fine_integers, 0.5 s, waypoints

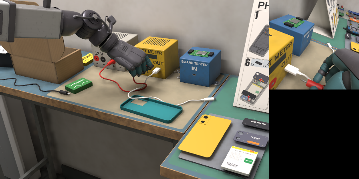R 660 -328 47, 40 -1 -92, -2 -100 1, 0, tips 17 37 104, 19 58 103, 7 32 71, -8 29 65, -17 31 57. Base. Camera -192 -838 505, 75 48 -46, 50 -86 -8
65954,-32833,4672,30665,-231,6363,0,1728,3687,10380,1895,5805,10346,714,3246,7053,-773,2858,6513,-1658,3098,5711,0,0,0

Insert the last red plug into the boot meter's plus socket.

65663,-30938,2740,30869,1066,6294,0,1838,4236,10100,2035,5360,10062,714,3246,6953,-773,2858,6313,-1593,3102,5772,0,0,0
